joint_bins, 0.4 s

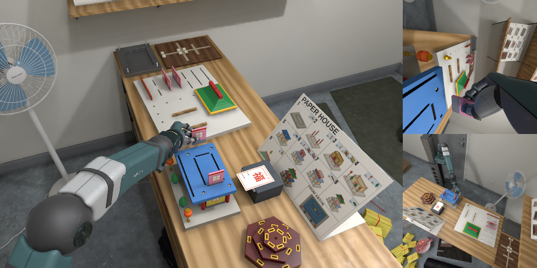R joints 58 51 70 -4 -62, 465 -696 192, -14 -77 -62, 97 -23 6, 2, tips 15 38 124, 24 55 126, 7 55 126. Torso joints 611. Base. Camera -108 -292 928, 56 -42 -72, -59 -81 1

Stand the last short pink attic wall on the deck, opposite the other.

128 128 128 128 128 0 128 128 128 128 128 128 128 128 128 128 108 128 130
